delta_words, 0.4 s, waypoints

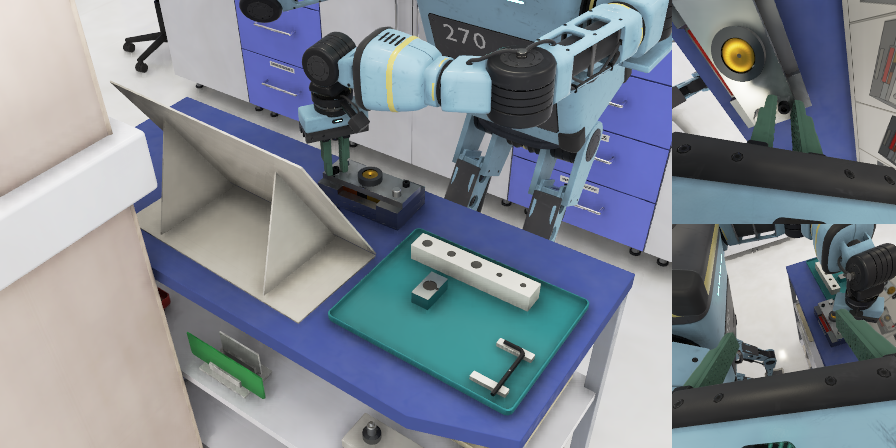R -30 490 1349, 62 46 -64, -71 -3 -71, 110. L -45 772 1112, -1 100 0, -95 -1 -30, 17. Base. Camera 839, -4 63 77, 100 6 0

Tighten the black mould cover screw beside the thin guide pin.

R right 0 L right 0 ccw 17 close 17 B500500500
